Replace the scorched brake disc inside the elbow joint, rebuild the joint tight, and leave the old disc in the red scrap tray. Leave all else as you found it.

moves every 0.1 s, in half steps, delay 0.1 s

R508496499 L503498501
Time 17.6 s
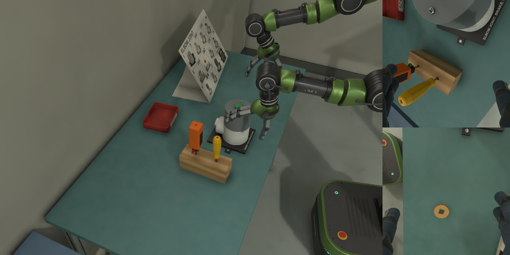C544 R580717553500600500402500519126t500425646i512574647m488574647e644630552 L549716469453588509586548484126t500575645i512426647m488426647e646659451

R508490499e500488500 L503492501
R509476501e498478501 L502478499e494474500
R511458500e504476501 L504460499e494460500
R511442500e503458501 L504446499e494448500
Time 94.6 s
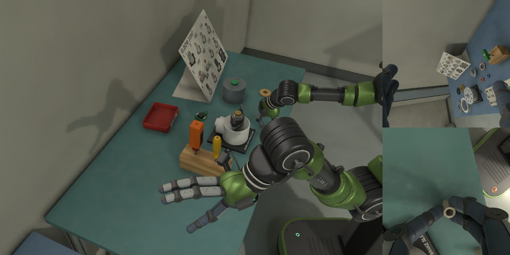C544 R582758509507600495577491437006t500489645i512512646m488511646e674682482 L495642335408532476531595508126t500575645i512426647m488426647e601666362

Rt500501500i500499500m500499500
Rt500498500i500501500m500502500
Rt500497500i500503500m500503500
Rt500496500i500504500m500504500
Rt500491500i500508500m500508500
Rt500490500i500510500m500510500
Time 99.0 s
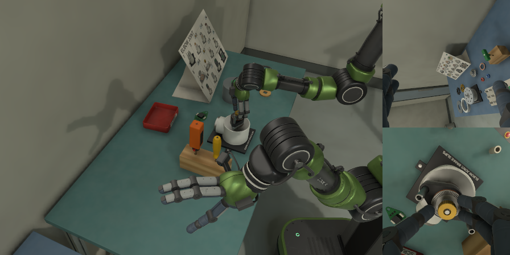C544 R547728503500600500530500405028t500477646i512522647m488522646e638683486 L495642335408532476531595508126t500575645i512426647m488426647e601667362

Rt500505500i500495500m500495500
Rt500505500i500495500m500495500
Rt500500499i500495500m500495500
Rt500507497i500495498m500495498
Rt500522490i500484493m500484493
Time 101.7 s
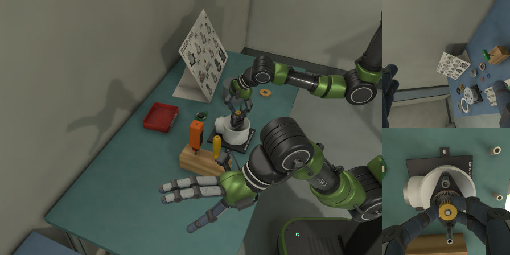C544 R547728503500600500592500462015t500484644i512515646m488516646e648684487 L495642335408532476531595508126t500575645i512426647m488426647e601667362

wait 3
R504494499
hold
hold
R503494497t500526487i500479490m500478490
R504494494t500509496i500492497m500492497
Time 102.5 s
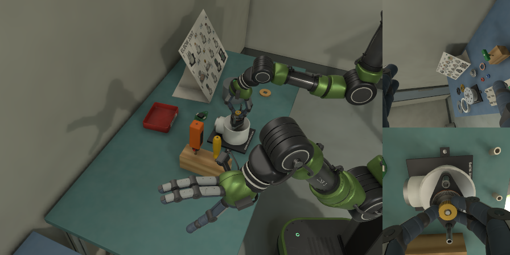C544 R547728503500600500592500461015t500484644i512515646m488516646e649684487 L495642335408532476531595508126t500575645i512426647m488426647e601667362

R505494490t500499500i500501500m500501500
R507494485t500498500i500502500m500502500
R510496480t500498500i500503500m500504500
R512498474t500498499i500504500m500505500
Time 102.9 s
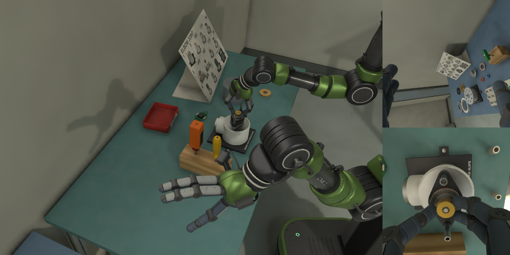C544 R547727501500600500592500461022t500478645i512517646m488517646e649684487 L495642335408532476531595508126t500575645i512426647m488426647e601667362

R515500471t500489500i500514500m500513500
R516500469t500486500i500514501m500514501
R521500482t500486500
R524500496t500495500i500506500
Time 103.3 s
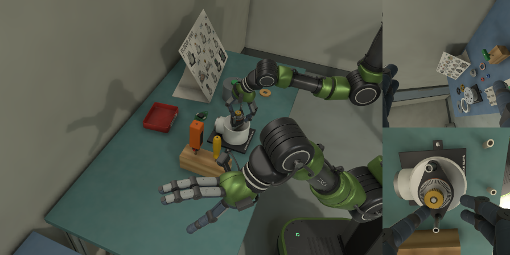C544 R549727496500600500592500462049t500465645i512530647m488531647e652684487 L495642335408532476531595508126t500575645i512426647m488426647e601667362

R527500499t500501500
R526500495
R528498494
R533500499t500506500
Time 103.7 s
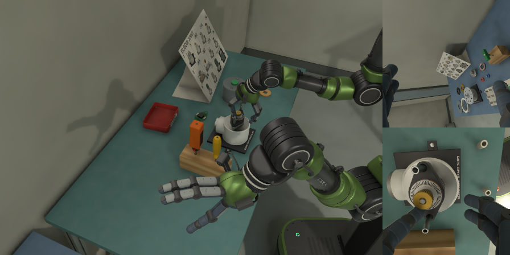C544 R553727496499600500592501462055t500461645i512533647m488533647e655684486 L494642335408532476531595508126t500575645i512426647m488426647e601667362

R536500511t500507500
R535500521t500509500
R527500535t500507500
R521502546
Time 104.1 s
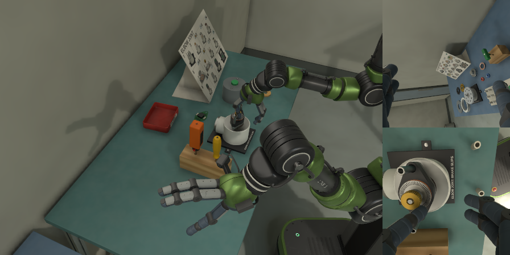C544 R557727496500600500593500463045t500471645i512533647m488533647e660684486 L495642333408532476531595509126t500575645i512426647m488426647e602667362

R504502545t500499500
R490504538t500496500
R480502526t500494501
R473500514500500500500t500492501
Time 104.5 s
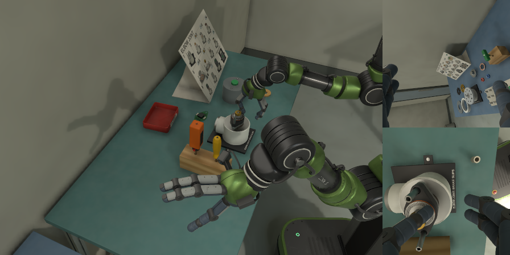C544 R558727503500600500592500462042t500474644i512533647m488533647e659684486 L495641336408532476531595508126t500575645i512426647m488426647e601666363

R470498500t500490501
R471498489t500489501
R472498476t500489501
R479498465t500493501
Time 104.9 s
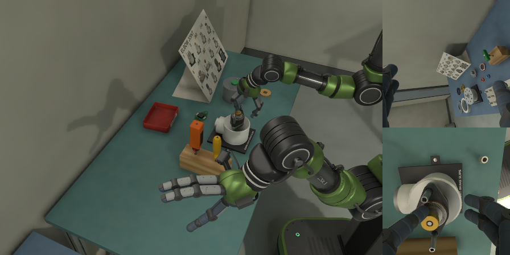C544 R553727503500600500592500461054t500462646i512533647m488533647e654684487 L495641336408532476531595508126t500575645i512426647m488426647e601666362

R491500463
R503498467t500501500
R513498472t500503500
R521498482t500505500
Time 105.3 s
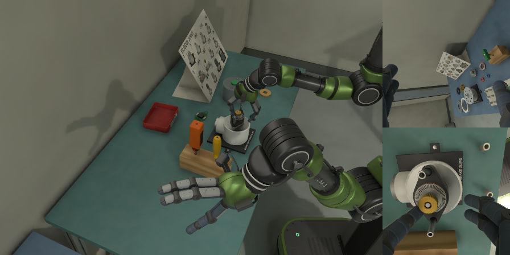C544 R552727497500600500593500462056t500459646i512533647m488533647e654684486 L495642334408532476531595508126t500575645i512426647m488426647e601667362

R526498490t500506500
R530500500t500507499
R532500512t500509499
R532500523t500510499
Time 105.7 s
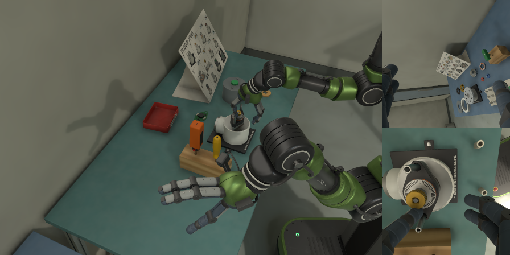C544 R555727495499600499593501463055t500461646i512533647m488533647e658684486 L494642334408532476531595508126t500575645i512426647m488426647e601667362

R528500537t500510499
R519502546
R504502545
R490502538t500496501
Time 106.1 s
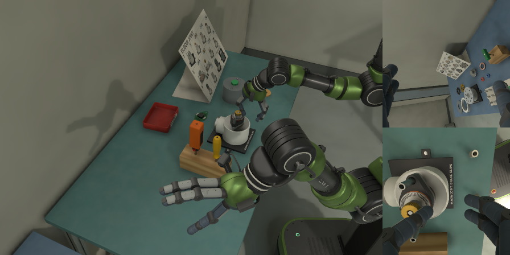C544 R559727500499600500593501463042t500474644i512533647m488533647e661684486 L495641335408531476530595508126t500575645i512426647m488426647e601667362

R479502525t500494501
R472500512t500492501
R470498498t500490501
R470498487t500489502
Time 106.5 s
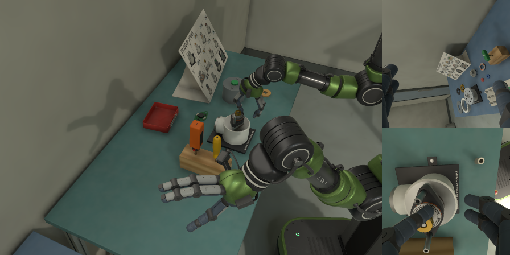C544 R556727504500600500592500461044t500472644i512533647m488533647e657684486 L495642335408532476531595508126t500575645i512426647m488426647e601666363

R472496476t500489502
R480498467t500494501
R493498464t500499500
R505498466t500502499
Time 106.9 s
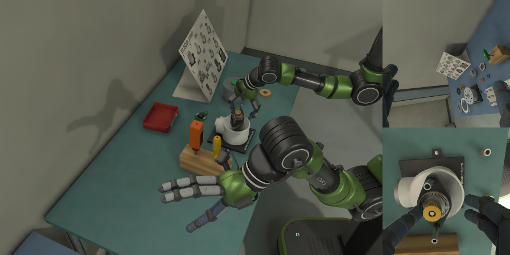C544 R551727500500600500592500462056t500460646i512533647m488533647e653684487 L494642335408532476531595508126t500575645i512426647m488426647e601666362

R513498472t500503499
R521498482t500505499
R527500492t500506500
R532500501t500507500
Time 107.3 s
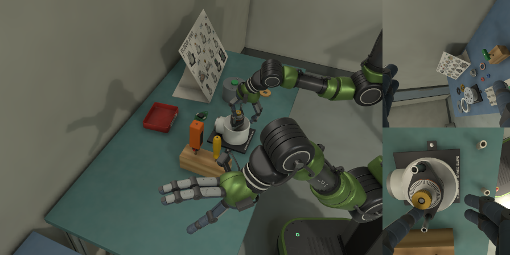C544 R553727495499600500593501462056t500460646i512533647m488533647e656684486 L495642335408532476531595508126t500575645i512426647m488426647e601667362

R532500512t500508500
R532500525t500509499
R526502537t500508499
R517502547t500504499
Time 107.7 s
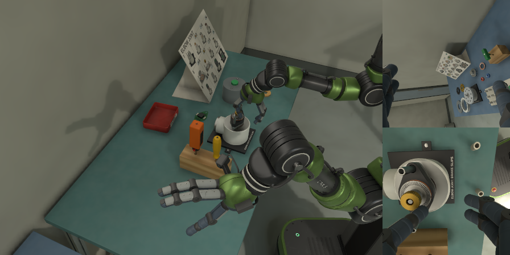C544 R558726496499600500593500464044t500472644i512533647m488533647e660684486 L495642333408532476531595508126t500575645i512426647m488426647e602667362

R501502544t500498500
R488502536t500495501
R478502523t500493501
R472500512t500491502
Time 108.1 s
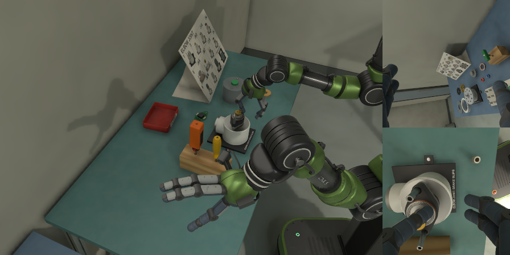C544 R558727503500600500593500462042t500474644i512533647m488533647e659684486 L495641336408532476531595508126t500575645i512426647m488426647e601666363

R470500498t500489502
R470498487t500488502
R472498474t500489502
R478500463t500493501
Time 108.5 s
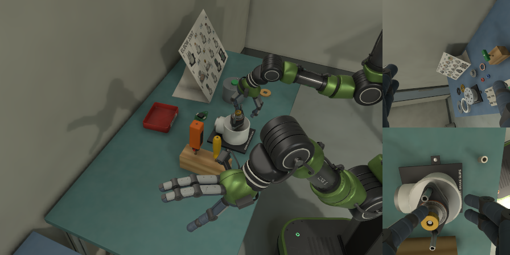C544 R553726503499600500592500461054t500462646i512533647m488533647e654684487 L495641336408532476531595508126t500575645i512426647m488426647e601666362

R493500462t500499500
R505498466t500502500
R516496475t500503499
R522498484t500504499
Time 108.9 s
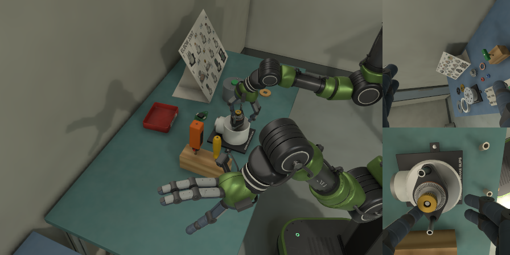C544 R552726496500600500593500462056t500460646i512533647m488533647e654684486 L495642334408532476531595508126t500575645i512426647m488426647e601667362

R528500494t500505499
R530500502t500507499
R531500514t500508499
R531500527t500510499
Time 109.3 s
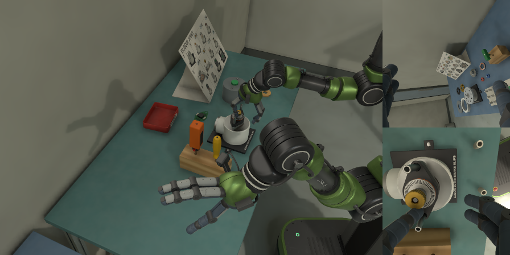C544 R555726495499600499593501463055t500461645i512533647m488533647e658684486 L494642334408532476531595508126t500575645i512426647m488426647e601667362

R527500539
R518502549t500505500
R502502546t500498501
R488504536t500496501
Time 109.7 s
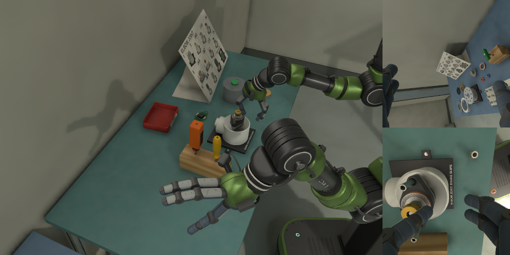C544 R559726501499600500593501463043t500473644i512533647m488533647e660684486 L495641335408531476530595508126t500575645i512426647m488426647e601667363

R478502521t500494501
R473500508t500493501
R472498493t500493502
R473498484t500494501
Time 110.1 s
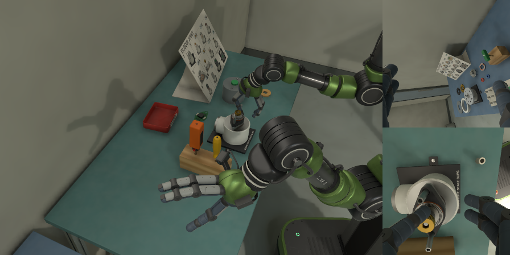C544 R555727504500600500592500461050t500466646i512533647m488533647e656684486 L494642335408532476531595508126t500575645i512426647m488426647e601666363

R480498473
R487500471
R494498479t500503500
R500498489t500505500
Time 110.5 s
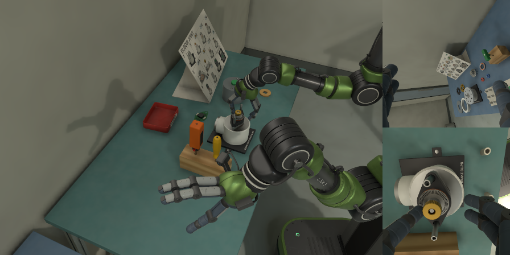C544 R551726500500600500592500462055t500461646i512533647m488533647e653684487 L495642335408532476531595508126t500575645i512426647m488426647e601667362

Rt500505499
Rt500506499
Rt500506499
Rt500507499
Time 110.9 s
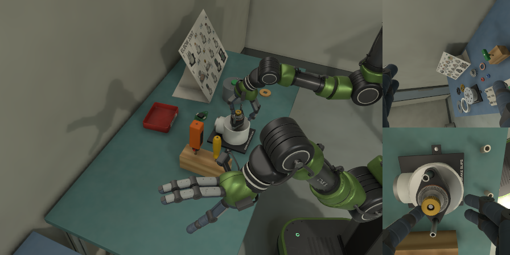C544 R551726499500600500593500462054t500462646i512533647m488533647e653684487 L495642335408532476531595508126t500575645i512426647m488426647e601667362

R504498494t500507499
R509498484t500508499
R516498479t500508499
R523498481t500509499
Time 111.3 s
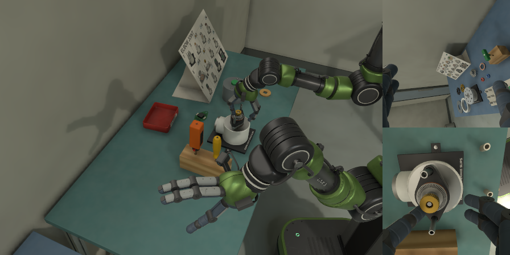C544 R551726497499600500593500462052t500464646i512533647m488533647e654684487 L495642335408532476531595508126t500575645i512426647m488426647e601667362

R528500490
R532500501
R532500512
R527500522t500499500
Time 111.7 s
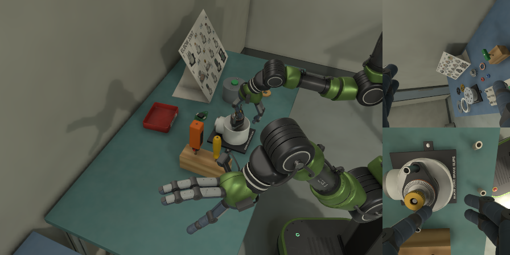C544 R556726495500600500593500462043t500473644i512533647m488533647e658684486 L495642334408532476531595508126t500575645i512426647m488426647e601667362

R521500529t500496501
R510500533t500494501
R501500533t500493501
R490500531t500491501
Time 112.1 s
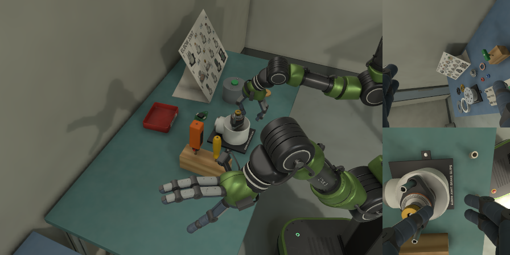C544 R559726500500600500593500462042t500474644i512533647m488533647e660684486 L495642335408532476531595508126t500575645i512426647m488426647e601666362

R482500526t500490502
R474500516t500489502
R472500510t500488502
R475500513t500488501
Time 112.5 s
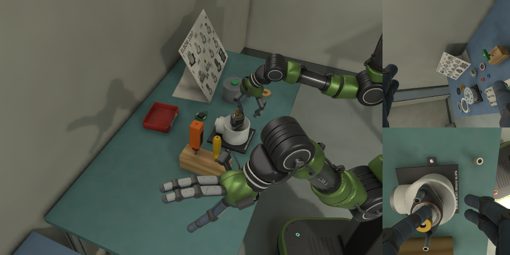C544 R555726504500600500592500462051t500465646i512533647m488533647e656684486 L495641335408532476531595508126t500575645i512426647m488426647e601666362

R472496510499500498500t500495500
R457490494498500494500t500501500
R454490485498500494500t500505500
R467492486
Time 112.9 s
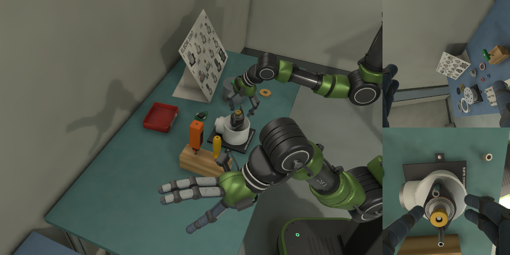C544 R549725503502600499592498462054t500462646i512533647m488533647e648684487 L495642335408532476531595508126t500575645i512426647m488426647e601667362

R485496495499500498500t500504499
hold
hold
R504498501
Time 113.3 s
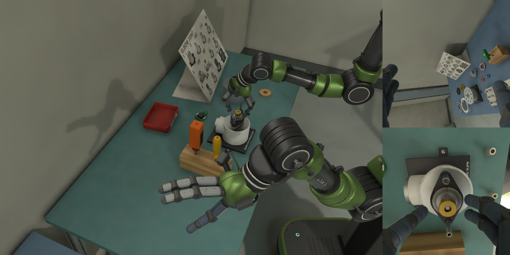C544 R546725503503600499592497462050t500466645i512533647m488533647e646684487 L495642335408532476531595508126t500575645i512426647m488426647e601667362

Rt500504500i500496500m500495500
Rt500505500i500495500
Ri500495500m500494500
Rt500505500i500495500m500494500
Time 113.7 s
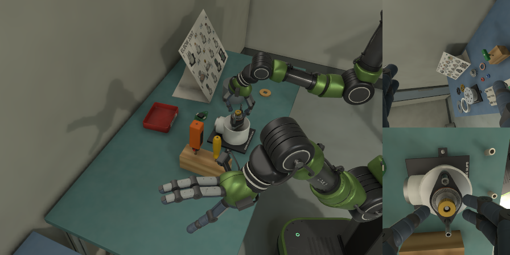C544 R547725503503600499592497462042t500470645i512529647m488528647e646684487 L495642335408532476531595508126t500575645i512426647m488426647e601667362

Rt500505500i500495500m500494500
Ri500495500m500494500
Rt500504500i500495500m500494500
Rt500504500i500495500m500494500
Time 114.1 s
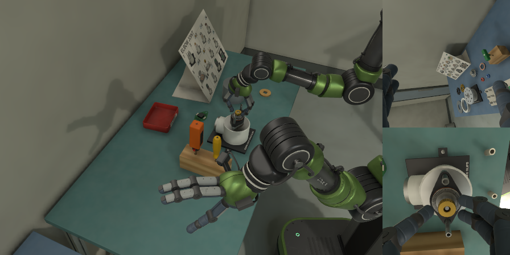C544 R547725503503600499592497462030t500475645i512524647m488521647e646684487 L495642335408532476531595508126t500575645i512426647m488426647e601667362

Rt500504500i500495500m500494500
Rt500504500i500495500m500494500
Rt500504500i500495500m500494499
Rt500504500i500495500m500499499
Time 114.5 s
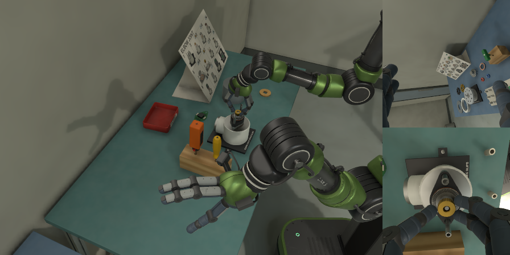C544 R547725503503600499592497462020t500480645i512518647m488516647e646684487 L495642335408532476531595508126t500575645i512426647m488426647e601667362

Rt500499500i500495500
Rt500501500i500499500m500498500
Rt500505498i500497498m500494498
Rt500509497i500495498m500492498
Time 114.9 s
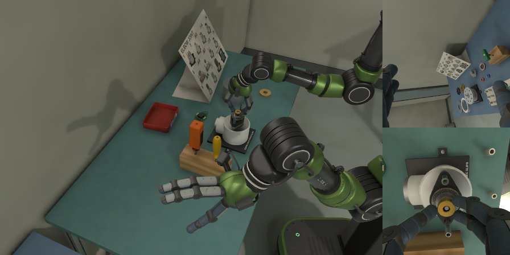C544 R547725503503600499592497462019t500480646i512516647m488516647e646684487 L495642335408532476531595508126t500575645i512426647m488426647e601667362

hold
hold
hold
Ri500494498m500493498
R501502502
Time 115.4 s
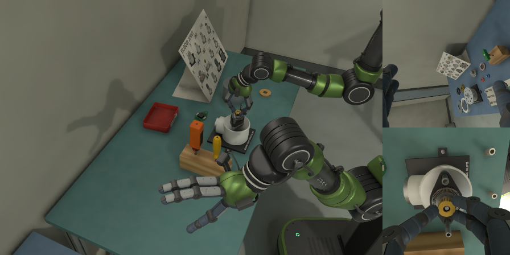C544 R547725503503600499592497462018t500481645i512516647m488515647e646684487 L495642335408532476531595508126t500575645i512426647m488426647e601667362

hold
Rm500492497
Rt500509498i500493498m500491497
Rt500510497i500492497m500490497
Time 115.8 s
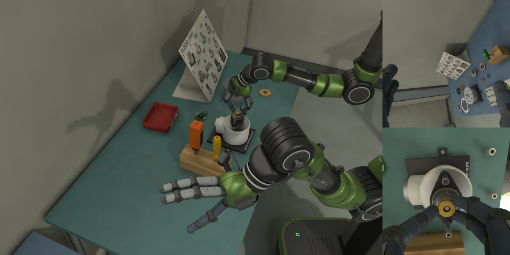C544 R547725503503600499592497462017t500482645i512516646m488515647e646684488 L495642335408532476531595508126t500575645i512426647m488426647e601667362

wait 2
R503494501m500490496
R503486501
R503474501
R504464499
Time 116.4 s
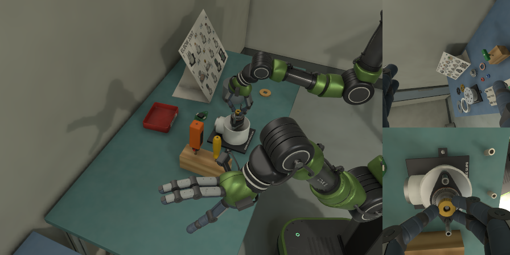C544 R547723503503600499592497462017t500482645i512516646m488515647e646684488 L495642335408532476531595508126t500575645i512426647m488426647e601667362

R503454480
R505450456
R506468423500502500500
R506496400
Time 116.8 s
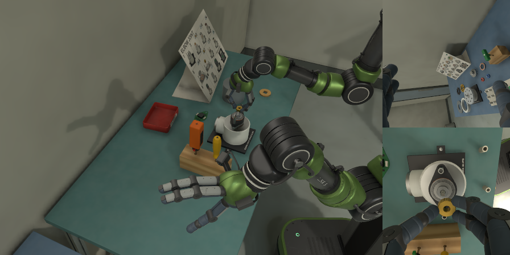C544 R547716497503600499592497462017t500482645i512516646m488515647e645683487 L495642335408532476531595508126t500575645i512426647m488426647e601667362

R506532392
R508560397
R507584413498502501500
R506598428498504501500
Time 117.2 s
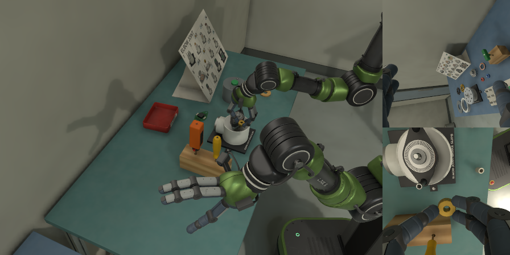C544 R548725479503600499592497461017t500482645i512516646m488515647e647684485 L495642335408532476531595508126t500575645i512426647m488426647e601667362

R504610446
R503616461
R503614473
R505606483498502501500
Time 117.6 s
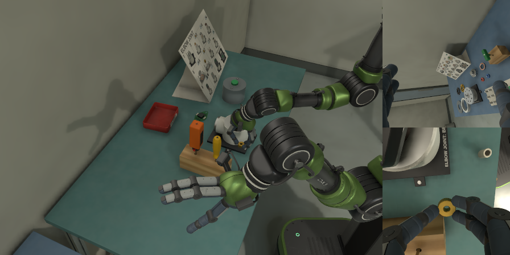C544 R548744471503600499591496459017t500482645i512516646m488515647e646684484 L495642335408532476531595508126t500575645i512426647m488426647e601667362

R504586492
R503568497
R502548499
R502534499
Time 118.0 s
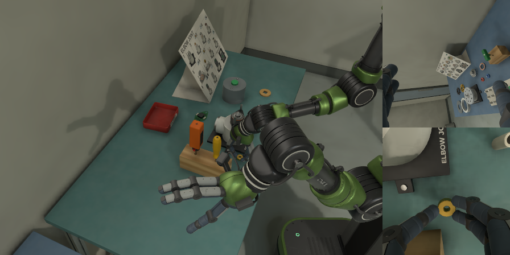C544 R548758470503600498591496459017t500482645i512516646m488515647e645683484 L495642335408532476531595508126t500575645i512426647m488426647e601667362

R502520499
hold
hold
hold
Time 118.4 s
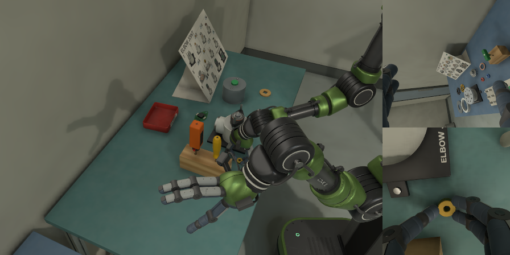C544 R548760469503600498591496459017t500482645i512516646m488515647e644683484 L495642335408532476531595508126t500575645i512426647m488426647e601667362

Rt500507498i500494498m500493498
Rt500502499i500498499m500498499
Rt500499500i500501500m500501500
Rt500498500i500502500m500502500
Rt500497500i500503500m500503500
Rt500496500i500504500m500504500
Rt500491500i500510500m500512500
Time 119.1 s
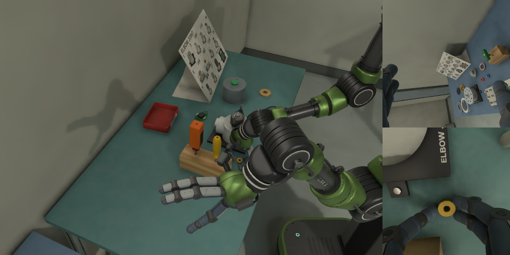C544 R548760469503600498591496459023t500479645i512519646m488518647e644683484 L495642335408532476531595508126t500575645i512426647m488426647e601667362

Rt500490500m500510500
Rt500491500
Rt500494500
R503498501t500496500
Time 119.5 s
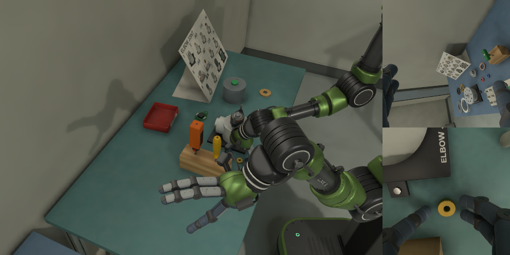C544 R548760469503600498591496459042t500469645i512527646m488528647e644683484 L495642335408532476531595508126t500575645i512426647m488426647e601667362

R503490501
R503480501t500501500
R501468502t500504500
R501458502
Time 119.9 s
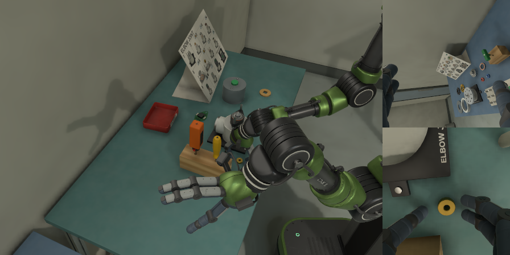C544 R548758469503600498591496459044t500467645i512528646m488528647e645683484 L495642335408532476531595508126t500575645i512426647m488426647e601667362

R501432504t500503500
R503404508t500502500
R504382516501502502500
R503374525
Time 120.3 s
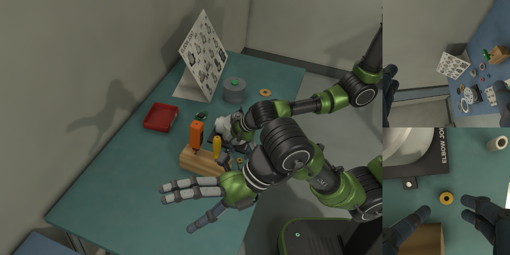C544 R548746470503600498591497458041t500470645i512528646m488528647e647684485 L495642335408532476531595508126t500575645i512426647m488426647e601667362

R502374540
R499378556502502499500
R500392577
R500408594502504499500
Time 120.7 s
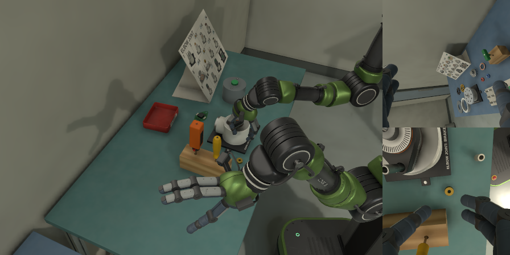C544 R548724477502600498590498457040t500471645i512528646m488528647e647684485 L495642335408532476531595508126t500575645i512426647m488426647e601667362

R501436608
R500464613
R502494599
R502514576
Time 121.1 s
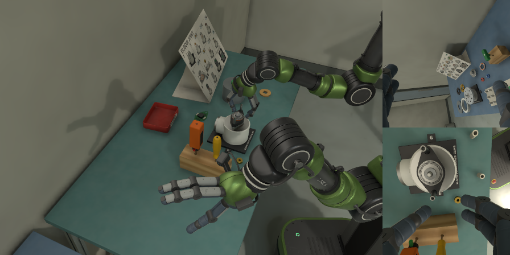C544 R548714495502600498590498456040t500471645i512528646m488528647e645683487 L495642335408532476531595508126t500575645i512426647m488426647e601667362

R502522546501502502500
R501520521
R502512506
hold
